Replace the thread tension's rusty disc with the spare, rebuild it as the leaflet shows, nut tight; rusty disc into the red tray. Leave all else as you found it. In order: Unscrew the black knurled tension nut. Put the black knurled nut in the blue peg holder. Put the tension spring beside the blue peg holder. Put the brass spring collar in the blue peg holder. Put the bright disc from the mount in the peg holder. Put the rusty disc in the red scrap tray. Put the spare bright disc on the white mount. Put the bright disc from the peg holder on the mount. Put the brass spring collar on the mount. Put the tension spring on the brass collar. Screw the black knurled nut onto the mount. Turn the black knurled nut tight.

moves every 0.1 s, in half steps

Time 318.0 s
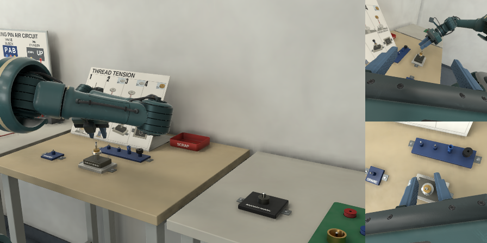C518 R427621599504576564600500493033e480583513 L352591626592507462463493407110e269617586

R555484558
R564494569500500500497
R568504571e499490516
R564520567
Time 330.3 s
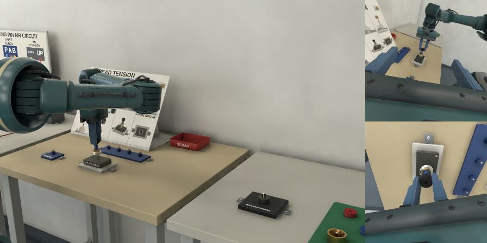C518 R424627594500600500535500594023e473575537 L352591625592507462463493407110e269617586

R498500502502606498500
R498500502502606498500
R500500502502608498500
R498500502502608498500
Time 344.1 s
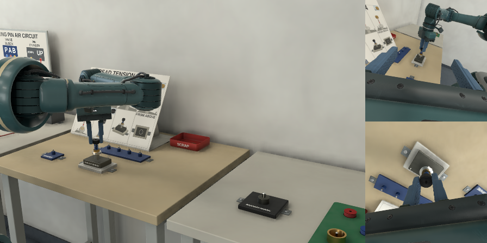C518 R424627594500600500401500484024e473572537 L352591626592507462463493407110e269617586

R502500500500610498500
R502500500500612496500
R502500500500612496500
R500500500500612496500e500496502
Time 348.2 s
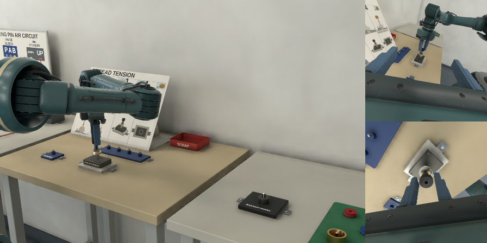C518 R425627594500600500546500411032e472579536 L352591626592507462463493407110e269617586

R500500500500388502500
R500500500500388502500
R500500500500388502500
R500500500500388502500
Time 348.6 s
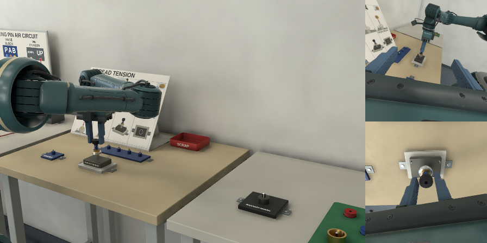C518 R425627594500600500597500474032e473578536 L352591626592507462463493407110e269617586

R500500500498388502500
R500500500498386502500
R500500500500388502500
R500500500500388502500
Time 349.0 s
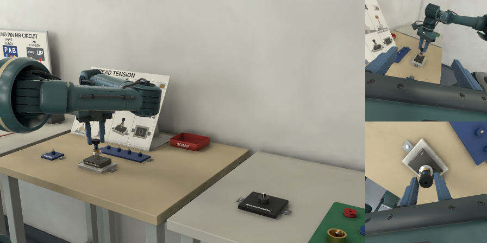C518 R424627594500600500585500553032e473577536 L352591626592507462463493407110e269617586

R500500500500388502500e502488500
R500500500500388502500
R502498500500388502500
R500500500498388502500
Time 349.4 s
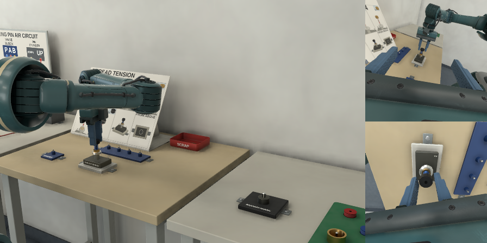C518 R425627594500600500529500596032e473575536 L352591626592507462463493407110e269617585

R500500500498388502500
R500500500498386502500
R500500500500386502500
R500500502500390502500
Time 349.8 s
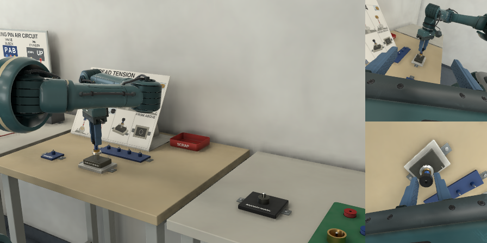C518 R425627594500600500450500586032e473574536 L352591626592507462463493407110e269617585

R500500500500390502500
R500500500498388502500
R500500500498388502500
R500500500500386502500e500488502
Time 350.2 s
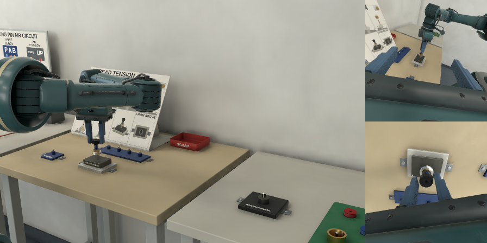C518 R425627594500600500403500523032e473573537 L352591626592507462463493407110e269617585

R500500500500388502500
R500500500500414500500
R500500500500456500500
hold
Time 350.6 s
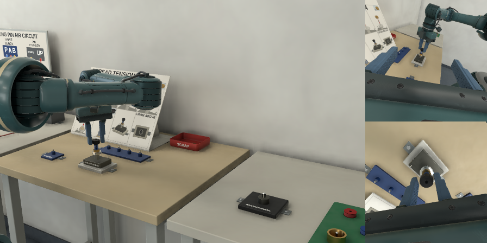C518 R425627594500600500411500454032e473572537 L352591626592507462463493407110e269617586

hold
R500500500500500500468
hold
hold
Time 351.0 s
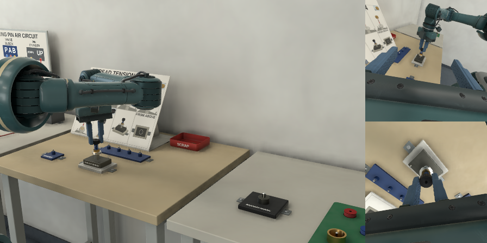C518 R424627594500600500411500453024e473572537 L352591626592507462463493407110e269617586

hold
R502500502500526500500
R502500502500568498500
R502500502500600498500
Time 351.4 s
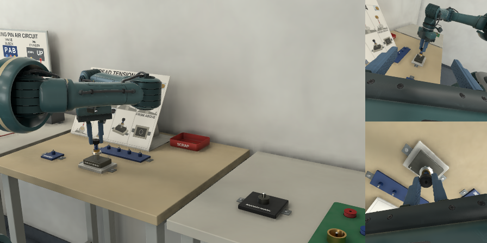C518 R424627594500600500403500474023e473572537 L352591626592507462463493407110e269617586

R500500502502612498500
R500500502502614498500
R502500502502614498500
R500500500500612498500
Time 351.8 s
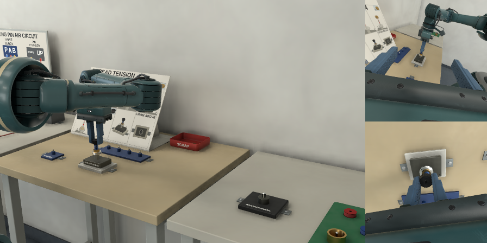C518 R424627594499600500415499553023e473574536 L352591626592507462463493407110e269617586

R500500500500612496500e500496502
R500500500500612496500
R500500500500612496500
R500500500500612496500
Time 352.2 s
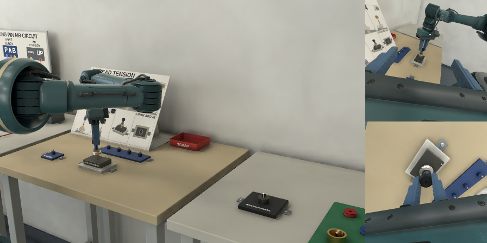C518 R425627594499600500481499598023e473574536 L352591626592507462463493407110e269617586

R500500500500612496500
R500500502500612496500
R500500502498612498500
R500500502500614498500
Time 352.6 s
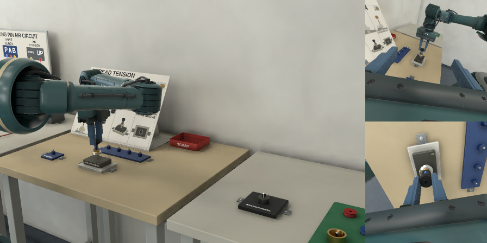C518 R425627594500600500558500581023e473576536 L352591625592507462463493407110e269617586

R500500502500614498500
R500500502500610498500
R500500502500612498500
R500500502500614496500
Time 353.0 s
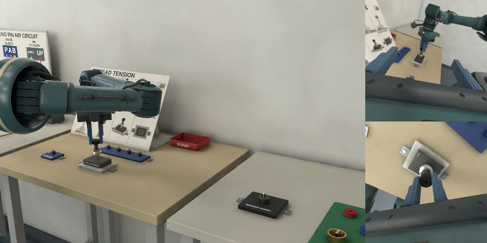C518 R424627594499600500599501513022e473577536 L352591626592507462463493407110e269617586

R500500502500612496500
R500500502500614496500e498500502
R502500502502612496500
R502500502500612496500
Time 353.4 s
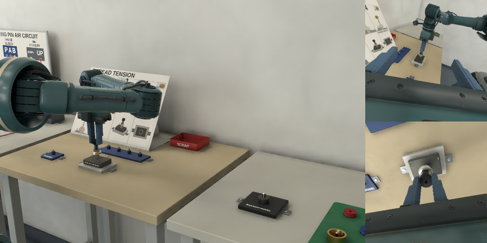C518 R424627594499600500577501436022e473578536 L352591626592507462463493407110e269617586

R502500502500612496500
R502500502500614496500
R502500502500614496500
R502500502500612496500
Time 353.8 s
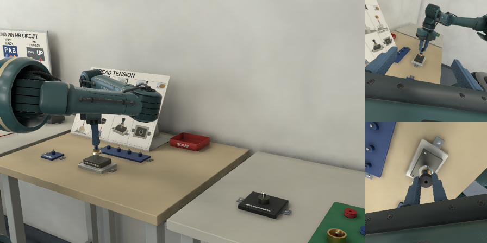C518 R424627594499600501506501400022e472580535 L352591626592507462463493407110e269617586

R502500502498612496500
R502500502498588496500
R502500500498546496500
hold
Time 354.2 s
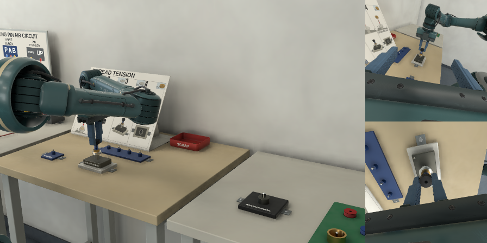C518 R424627594499600500449500414022e472582536 L352591626592507462463493407110e269617586

hold
hold
R502500500500500500510
hold
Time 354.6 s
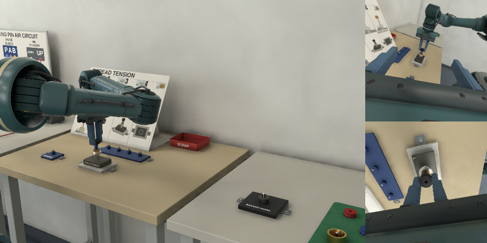C518 R425627594500600501448500415027e472582536 L352591626592507462463493407110e269617586

R500500500
hold
R498500500498476500500
R500500500498434500500e502486504
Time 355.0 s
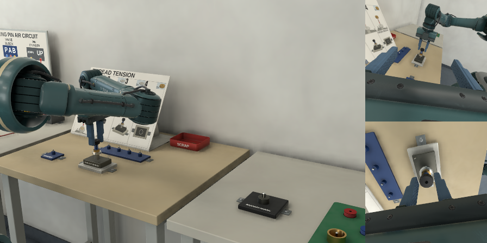C518 R425627594500600500453500412032e472582536 L352591626592507462463493407110e269617586

R500500500500404502500
R500500500500394502500
R500500500500392502500
R500500500500392502500
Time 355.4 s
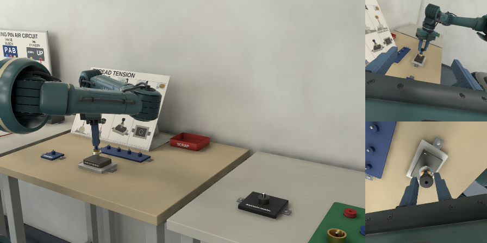C518 R425627594500600500515500401032e472580536 L352591626592507462463493407110e269617586

R500500500500394502500
R500500500500394502500
R500500500498392502500
R500500500498392500500
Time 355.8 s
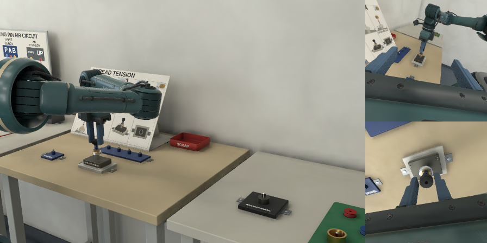C518 R424627594500600500580500440032e472578536 L352591626592507462463493407110e269617586

R500500500500392502500
R500500500500392502500
R500500500500394502500e502488500
R500498500500394502500
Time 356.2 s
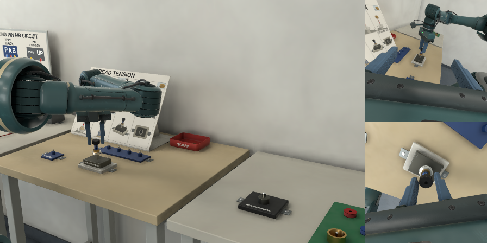C518 R425628594500600500599500515032e473577536 L352591626592507462463493407110e269617586

R500498500500392502500
R500500500498392502500
R500500500498392502500
R500500500500392502500
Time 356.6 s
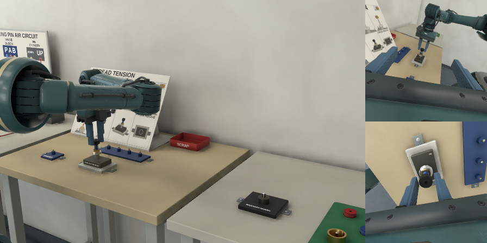C518 R424627594500600500551500586032e473576537 L352591626592507462463493407110e269617586

R500500500500394502500
R502500500500392502500
R500500500498392502500
R500500500498392502500
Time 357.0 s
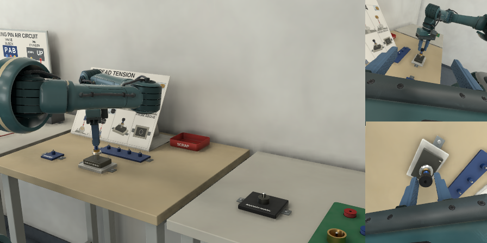C518 R425627594500600500476500597032e473575536 L352591626592507462463493407110e269617586

R500500500500392502500e500488502
R500500500500394502500
R500500500500394502500
R500500500498392502500
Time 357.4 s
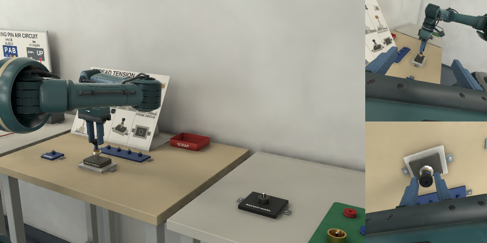C518 R424627594500600500414500552032e473573537 L352591626592507462463493407110e269617586

R500500500500392502500
R500500500500392502500
R500500500500416500500
R500500500500456500500
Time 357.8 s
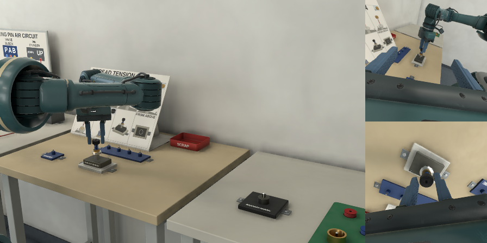C518 R425627594500600500402500482032e473572537 L352591626592507462463493407110e269617586

hold
hold
R500500500500502500468
hold
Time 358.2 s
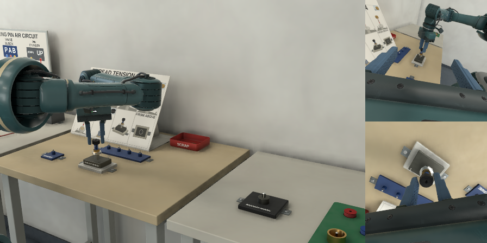C518 R424627594500600500403500476032e473572536 L352591626592507462463493407110e269617586

hold
hold
R500500500500524500500
R500500500500568498500
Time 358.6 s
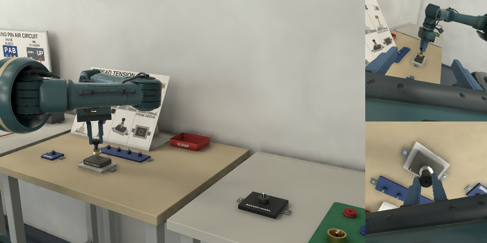C518 R424627594500600500401500483022e473573536 L352591626592507462463493407110e269617586

R500500500500600498500
R500500500500612498500
R500500500500614496500e498496504
R500500500500612496500
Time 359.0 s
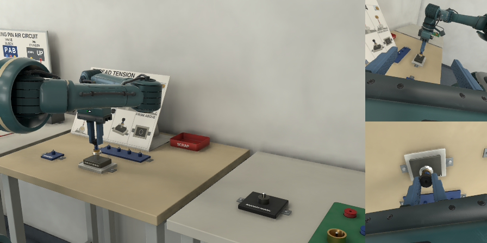C518 R424627594499600500418499557022e473573536 L353591626592507462463493407110e269617586

R500500500500612496500
R500500500500614496500
R500500500500612496500
R500500502500614496500
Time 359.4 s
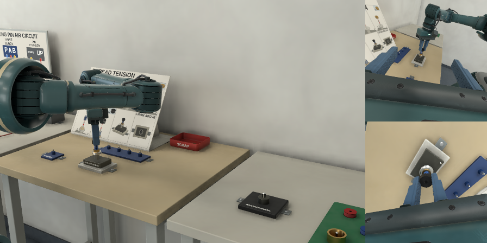C518 R425627594499600500485499599022e473574536 L352591626592507462463493407110e269617586

R500500502500614496500
R500500502500614496500
R500500502500612498500
R500500502500614498500
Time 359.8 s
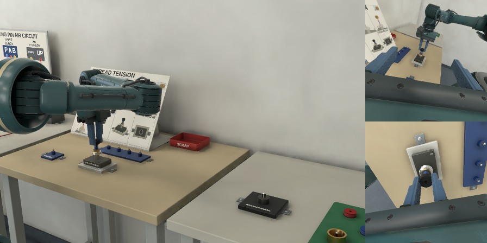C518 R425627594500600500563500578022e473576536 L352591625592507462463493407110e269617586

R500500502500614498500
R500500502500614496500
R500500502500614496500e498500502
R500500502500612496500
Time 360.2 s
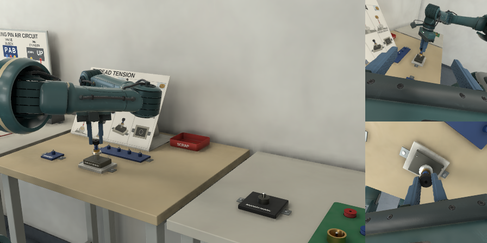C518 R424627594499600500600501506022e473577536 L352591626592507462463493407110e269617586

R500500502502612496500
R500500502502614496500
R500500502502614496500
R500500502500614496500
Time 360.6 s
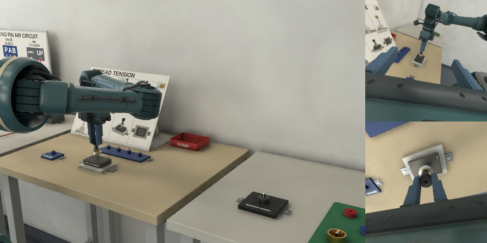C518 R424628594499600500572501431022e472579536 L352591626592507462463493407110e269617585

R500500502500614496500
R500500502500614496500
R500500502500590496500e500498502
R500500502500548498500
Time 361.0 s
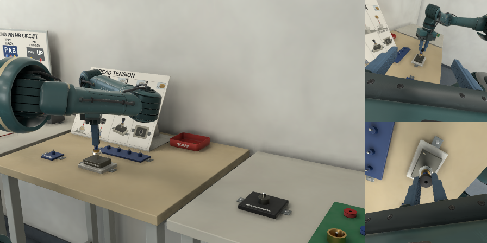C518 R424628594500600500511500401023e472580536 L352591625592507462463493407110e269617586

hold
hold
R500500502500502500513
hold
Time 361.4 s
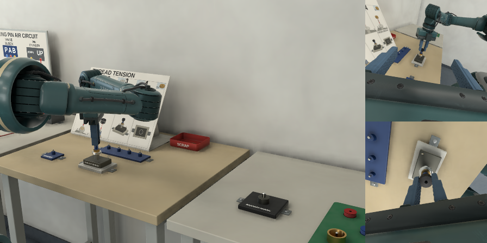C518 R424628594500600500500500400025e472580536 L352591625592507462463493407110e269617586

hold
hold
R500498500500500500506
R500482500
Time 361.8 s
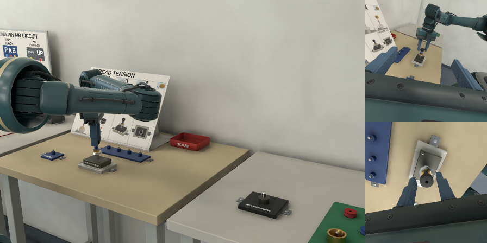C518 R424628594500600500499500400040e472580536 L352591626592507462463493407110e269617586

R500464500502500500508
R500446500514496497500
R502436496526490496509
R501434484534488495500
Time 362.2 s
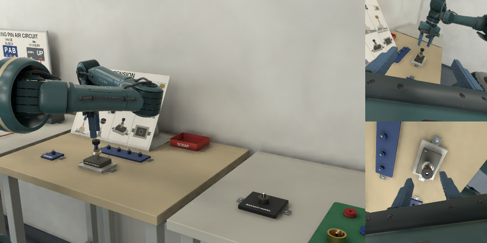C518 R424617594501599510503510401058e474576534 L352591626592507462463493407110e269617586

R498438472536488495509
R497450460536488495500
R496462454534488495503
R497476460524490496500
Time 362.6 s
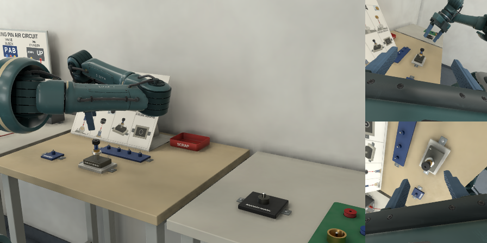C518 R424606586503593536512535407070e480572521 L352591626592507462463493407110e269617586

R498486472514494497500
R499494488506498500500
R500500496
hold
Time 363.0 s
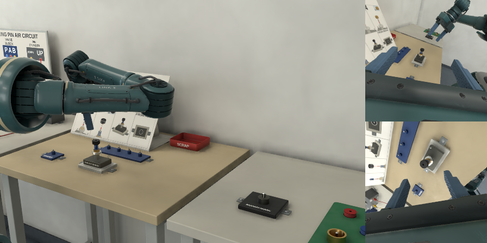C518 R424604582503591542515541410070e482572516 L352591626592507462463493407110e269617586

hold
hold
hold
hold
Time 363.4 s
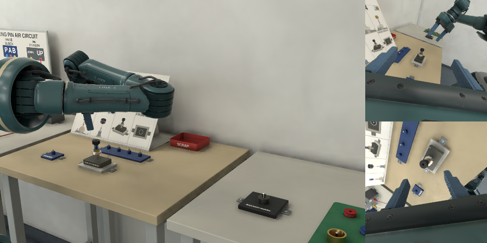C518 R424604582503591542515541410070e482572516 L352591626592507462463493407110e269617586

hold
hold
hold
hold
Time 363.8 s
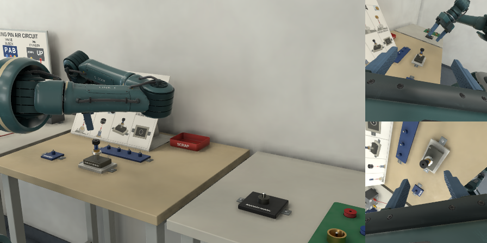C518 R424604582503591542515541410070e482572516 L352591626592507462463493407110e269617586

done
